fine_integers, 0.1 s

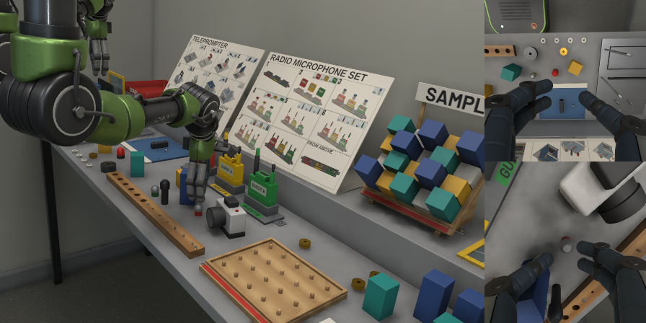R 397 -70 60, -4 -4 -100, -74 -67 5, 27, tips 0 -23 146, 12 22 146, -12 22 146. L 328 399 272, 0 0 -100, 11 99 -1, 31, tips 0 25 145, 12 -23 147, -12 -24 146. Base. Camera -110 -848 501, 59 73 -36, 79 -60 8
39675,-6983,5964,28264,-12577,-293,2743,0,-2277,14552,1152,2185,14628,-1151,2167,14619,32811,39864,27225,-1650,-31333,76,3128,0,2494,14530,1151,-2319,14656,-1152,-2368,14641,0,0,0

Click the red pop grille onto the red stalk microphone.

39585,-7077,4812,28269,-12580,-285,2744,0,-2285,14548,1151,2192,14622,-1151,2175,14613,32838,39868,27209,-1651,-31335,75,3121,0,2500,14526,1152,-2335,14655,-1151,-2293,14629,-1,-1,1
